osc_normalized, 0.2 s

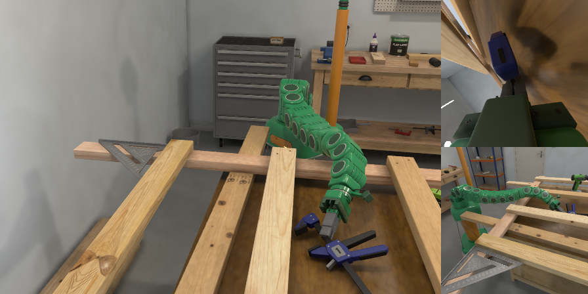R 707 829 904, 79 38 -48, -53 3 -85, 8. Camera 1536 1514 1608, -52 -76 -39, -83 56 0

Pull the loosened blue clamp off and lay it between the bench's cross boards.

[0.000, 0.000, -0.005, 0.000, 0.000, 0.000, 0.28]
